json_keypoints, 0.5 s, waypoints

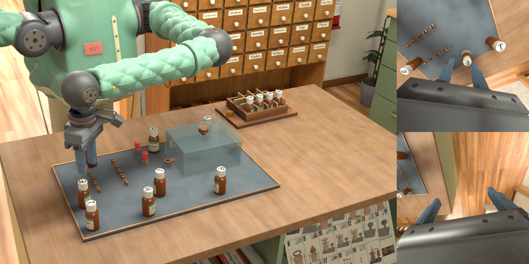R 598 -619 284, 0 0 -100, 0 -100 0, 110. L 749 -334 133, 1 0 -100, 63 -78 0, 40. Base. Camera 1794 -728 861, -71 50 -50, 56 83 4
{"right": {"points": [598.2, -619.5, 403.7, 597.9, -554.5, 283.7, 598.0, -684.5, 283.7]}, "left": {"points": [748.1, -334.5, 253.5, 767.4, -357.4, 133.5, 730.1, -310.9, 133.4]}, "base": [0.0, 0.0, 0.000]}

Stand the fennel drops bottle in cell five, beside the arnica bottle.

{"right": {"points": [598.0, -619.2, 403.4, 597.9, -554.7, 283.1, 598.0, -684.7, 283.7]}, "left": {"points": [751.9, -352.4, 236.1, 772.8, -376.1, 116.6, 735.5, -329.6, 115.7]}, "base": [-0.2, 0.1, -0.001]}
